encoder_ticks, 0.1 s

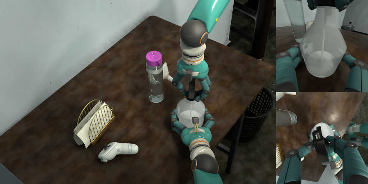R joints -5 135 23 124 -63 58 66, 391 -297 134, -1 0 -100, -94 35 1, 24, tips 0 -21 144, 12 19 145, -12 22 146. L joints 82 17 -80 85 -147 2 -65, 392 -298 34, 4 -98 -21, -100 -5 0, 79, tips 0 50 145, 12 -46 146, -12 -47 147. Torso joints 389. Camera 512 430 963, 4 -67 -74, -100 3 -8
1986,3580,2313,3458,1330,2705,2803,24,0,-21,144,12,19,145,-12,22,146,2980,2240,1133,3018,370,2074,1305,79,0,50,145,12,-46,146,-12,-47,147,389

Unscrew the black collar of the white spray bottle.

1964,3568,2343,3453,1317,2721,2601,7,0,-1,137,12,6,141,-12,5,141,2982,2240,1131,3017,372,2072,1307,64,0,21,141,12,-18,142,-12,-20,143,389
